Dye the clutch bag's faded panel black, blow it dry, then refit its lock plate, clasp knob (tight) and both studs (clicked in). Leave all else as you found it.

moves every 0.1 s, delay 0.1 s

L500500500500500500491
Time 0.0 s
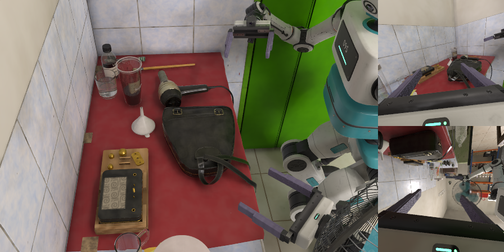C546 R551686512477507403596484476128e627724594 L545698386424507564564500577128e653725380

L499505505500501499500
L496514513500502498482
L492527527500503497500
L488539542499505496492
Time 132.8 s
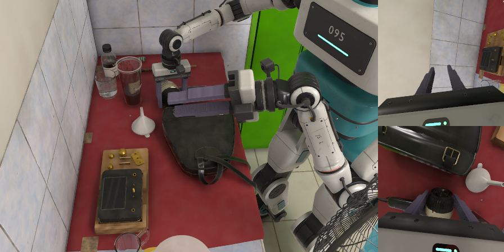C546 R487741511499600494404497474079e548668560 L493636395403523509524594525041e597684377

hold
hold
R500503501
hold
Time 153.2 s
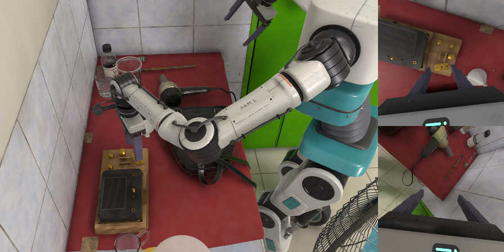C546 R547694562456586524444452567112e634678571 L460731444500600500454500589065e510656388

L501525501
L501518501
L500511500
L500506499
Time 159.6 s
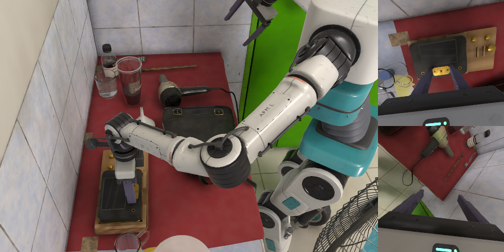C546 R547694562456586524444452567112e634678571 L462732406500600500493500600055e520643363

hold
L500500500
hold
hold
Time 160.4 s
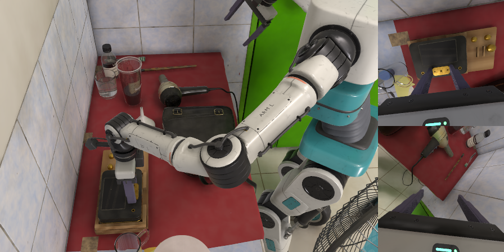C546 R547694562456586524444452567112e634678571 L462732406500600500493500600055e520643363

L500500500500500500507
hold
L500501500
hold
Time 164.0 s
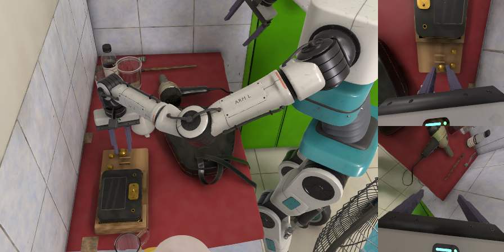C546 R547694562456586524444452567112e634678571 L449738450501600500403501476032e508661404

L500506500
hold
hold
L500499500500500500468
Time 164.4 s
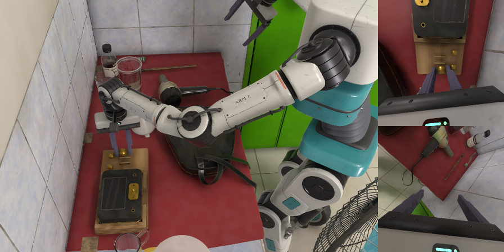C546 R547694562456586524444452567112e634678571 L449740450500600500403500476032e508662405

hold
L499500500
hold
hold
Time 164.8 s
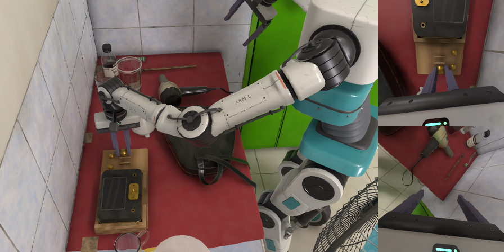C546 R547694562456586524444452567112e634678571 L449740450500600500403500476023e508662405

hold
L500494500500499501500
L500488500500495501500e498494493
L500483500500484500500
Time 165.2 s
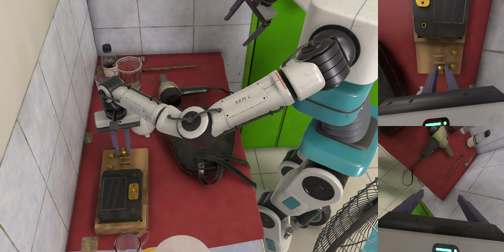C546 R547694562456586524444452567112e634678571 L449738450499600500403499475023e508662405

L500481500500471499500
L500484500500459499500
L500487500500451500500
L501488501500448500500
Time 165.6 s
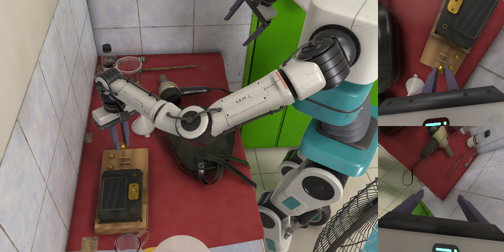C546 R547694562456586524444452567112e634678571 L449731450500600500427500431023e507660403

L501488500500447500500
L501489497500448500500
L503491491500448500500
L507494477500449500500e507505479
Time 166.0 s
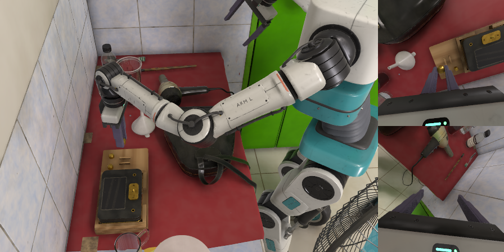C546 R547694562456586524444452567112e634678571 L449726449500600500498500400023e508662403

L511497463500450500500e512505466
L515499455501451499500
L516500452501451499500
L516500451500452499500
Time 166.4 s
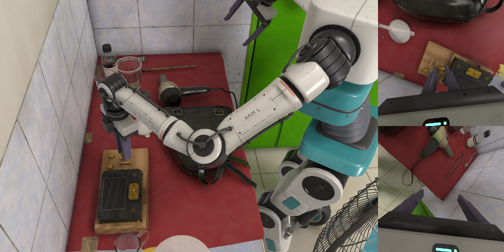C546 R547694562456586524444452567112e634678571 L454725433500600501567501426023e514664390

L516500451499452499500
L515500453500454500500
L513500458500459500500
L509500472500473499500
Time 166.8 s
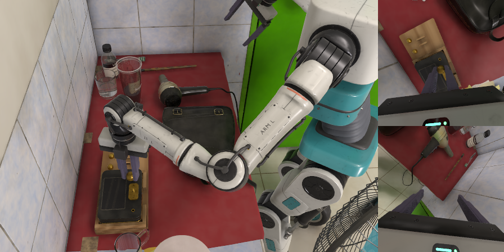C546 R547694562456586524444452567112e634678571 L461725412499600501599501487023e524665373

L505500486499486499500
hold
L500500499
L500500500500500500500
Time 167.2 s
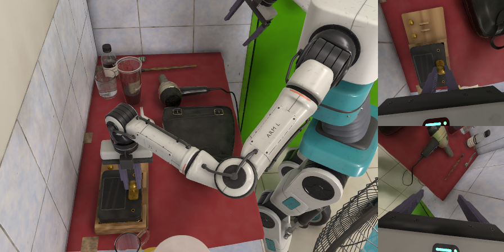C546 R547694562456586524444452567112e634678571 L463725406500600500600500507023e528664369

hold
hold
hold
hold
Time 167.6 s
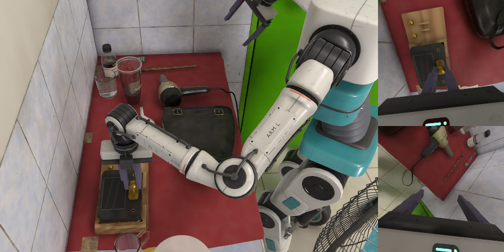C546 R547694562456586524444452567112e634678571 L463725406500600500600500507023e528664369

L500501499
L500502499
L500504499
L500505499
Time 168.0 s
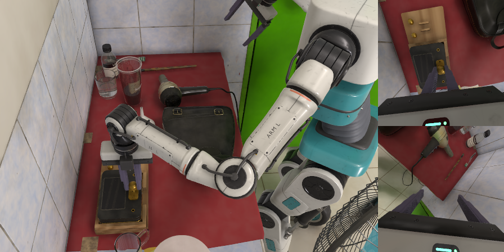C546 R547694562456586524444452567112e634678571 L463726406500600500600500507023e528664369

L500505499
L500505500
L500505500
L500505500
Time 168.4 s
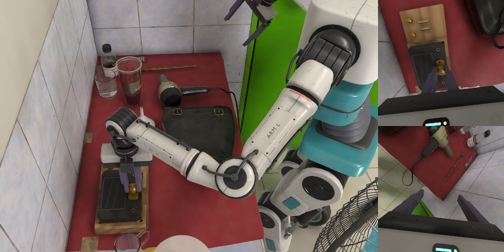C546 R547694562456586524444452567112e634678571 L463728405500600500600500507023e528665369

L500504500
L500503500
L500500500
hold
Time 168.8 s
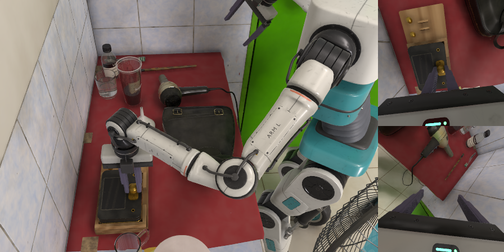C546 R547694562456586524444452567112e634678571 L463728405500600500600500507023e528665369

hold
hold
hold
hold
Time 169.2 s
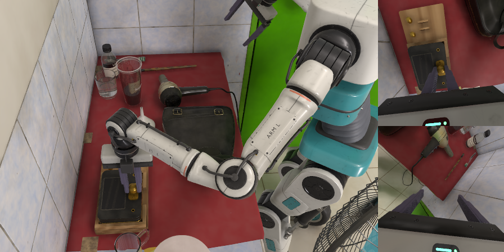C546 R547694562456586524444452567112e634678571 L463728405500600500600500507023e528665369

L500500500500523500500
L500500500500547500500
L500500500500556500500
L500501500500556500500
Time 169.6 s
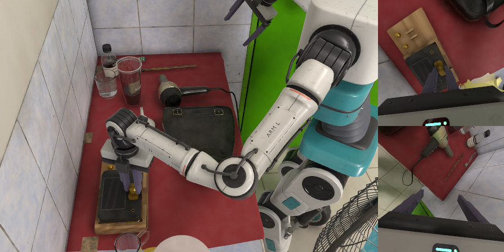C546 R547694562456586524444452567112e634678571 L463728405500600500593500462023e528663368

L500501500500556500500
L500501500500556500500
L500501500500557500500
L500501500500557500500
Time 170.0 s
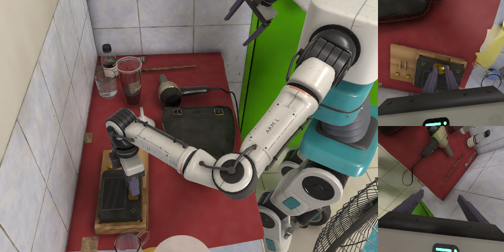C546 R547694562456586524444452567112e634678571 L463728405500600500533500405023e526658365

L500501500500556500500
L500501499500556500500
L500501499500556500500
L500501499500556500500
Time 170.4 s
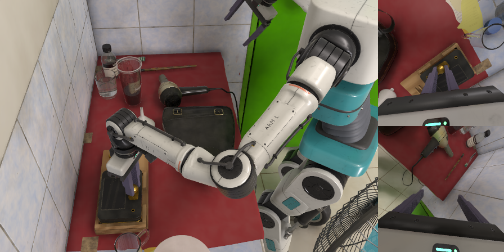C546 R547694562456586524444452567112e634678571 L463728406500600500450500413023e525655364

L500501499500557500500
L500501499500557500500
L500501499500556500500
L500501499500556500500
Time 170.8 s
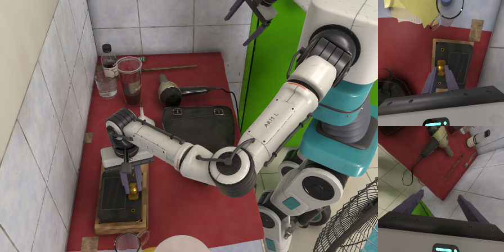C546 R547694562456586524444452567112e634678571 L463728406500600500402500481023e524652363

L500501499500557500500
L500501499500557500500
L500501499500556501500
L500501499500556501500
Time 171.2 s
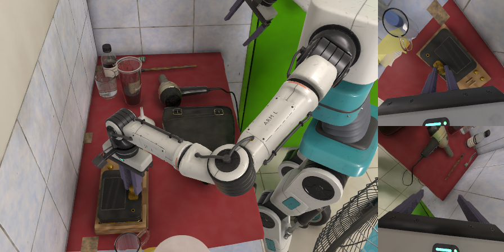C546 R547694562456586524444452567112e634678571 L463728406500600500421500562023e524650363

L499501499499556500500
L499501499499556500500
L499501499500557500500
L499501499500553500500
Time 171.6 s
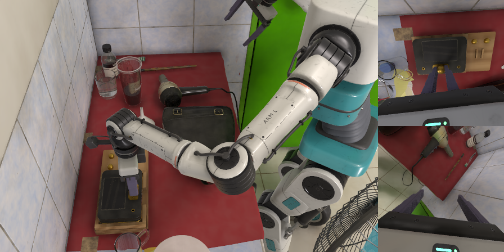C546 R547694562456586524444452567112e634678571 L463729405500600500495500600023e523648362

L499501499500533501500
hold
hold
L499501500500500500500
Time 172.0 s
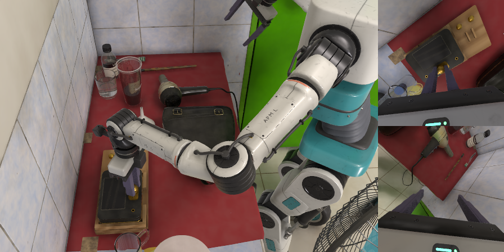C546 R547694562456586524444452567112e634678571 L463729405500600500534500594023e523647362

hold
hold
L500500500
hold
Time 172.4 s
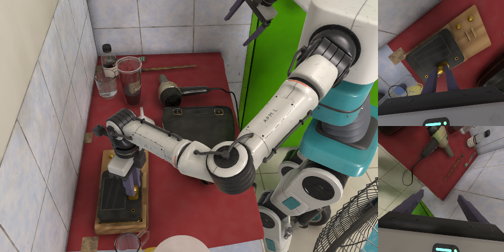C546 R547694562456586524444452567112e634678571 L463729405500600500535500594023e523647362

hold
hold
L500500500500500500511
hold
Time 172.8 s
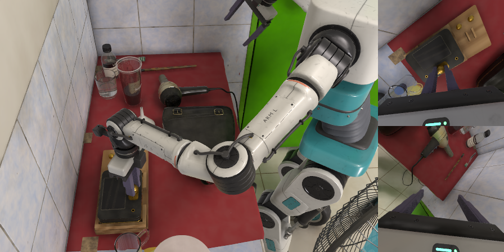C546 R547694562456586524444452567112e634678571 L463729405500600500534500594023e523647362

hold
hold
hold
hold
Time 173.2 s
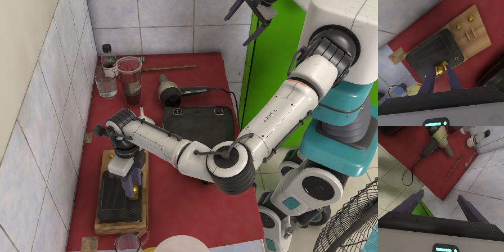C546 R547694562456586524444452567112e634678571 L463729405500600500535500594034e523647362

L500500500500498500500
L499500500500480500500
L499501500500457500500
L500501500500445500500
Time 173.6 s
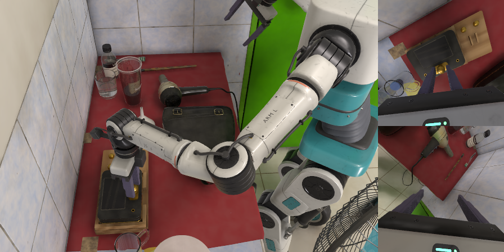C546 R547694562456586524444452567112e634678571 L463729405500600500514500599034e523647362

L500500500500442500500
L500500500500442500500
L500500500500442500500
L500500500500442500500
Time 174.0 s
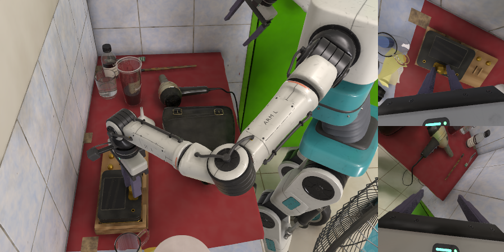C546 R547694562456586524444452567112e634678571 L463729405500600500433500574034e523649362

L500500500500442500500
L500500500500441500500
L500500500500441500500
L501501500500442500500
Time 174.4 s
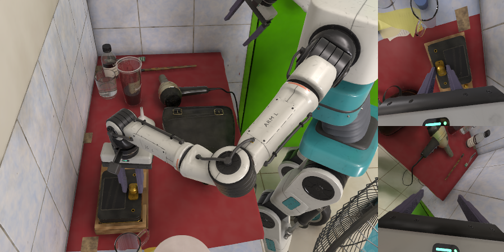C546 R547694562456586524444452567112e634678571 L463729405500600500400500495034e524651363

L500500500500442500500
L500500500500442500500
L500500500500442500500
L500500500500442500500
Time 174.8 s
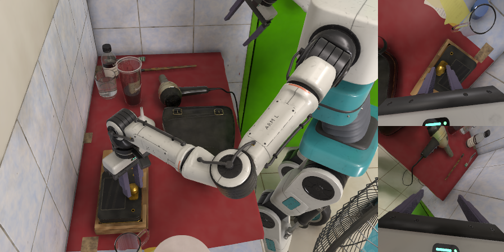C546 R547694562456586524444452567112e634678571 L463729405500600500440500420034e525654363

L500500500500442500500
L500501500501442500500
L500500500501442500500
L500500500500442500500
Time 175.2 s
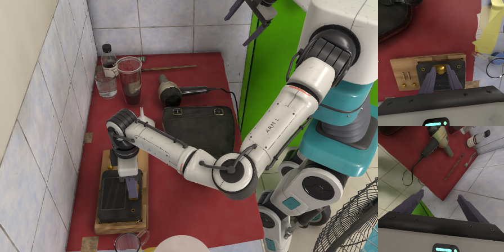C546 R547694562456586524444452567112e634678571 L463729405499600500524500403034e526658365

L500500500500442499500
L500500500500442500500
L500500500500441500500e503510505
L500500500500442500500
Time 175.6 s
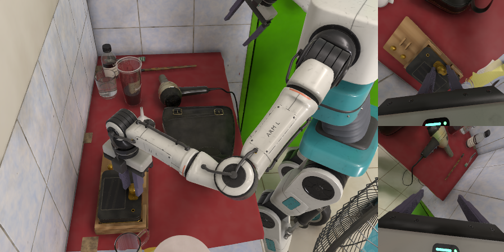C546 R547694562456586524444452567112e634678571 L463729405500600500590500457034e528663367

L500500500500442500500
L500500500500442500500
L500500500500443500486
L500501500500462500500
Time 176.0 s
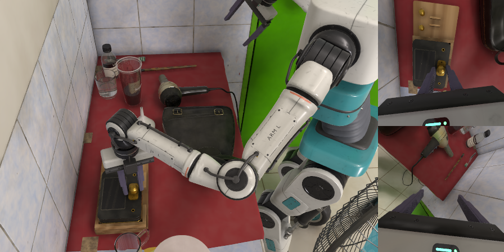C546 R547694562456586524444452567112e634678571 L463729405500600500591500542034e529668371

L500501500500485500500
hold
L500500500499502500500
L500500500499519500500
